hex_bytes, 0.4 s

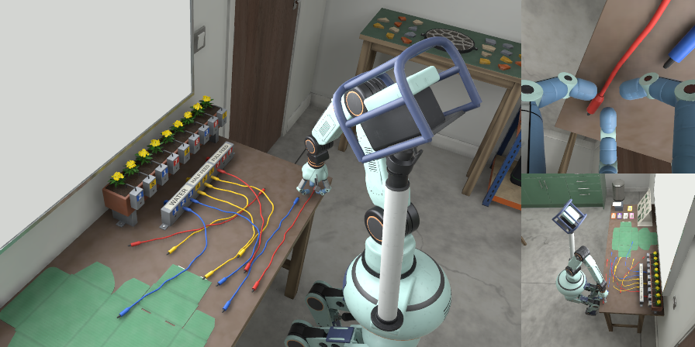R 292 1213 1321, 7 99 12, -87 0 49, 27, tips 0 -21 132, 19 10 133, -19 11 133. Base. Camera 1228, 5 65 75, 100 -8 0

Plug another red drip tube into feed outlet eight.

7B382384C80680381FCF7800800800800800800800800800800800800
